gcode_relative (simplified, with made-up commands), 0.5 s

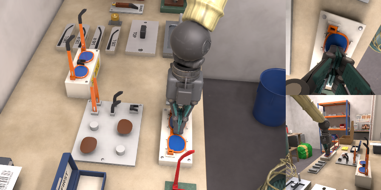R 600 167 45, -1 14 -99, -99 -13 -1, 0. Camera 566 748 684, 16 -71 -69, -97 -24 2

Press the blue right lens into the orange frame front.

G91 G1 X14.5 Y-1.3 Z44.1 A-1.9 B-1.5 C6.9 S15.0
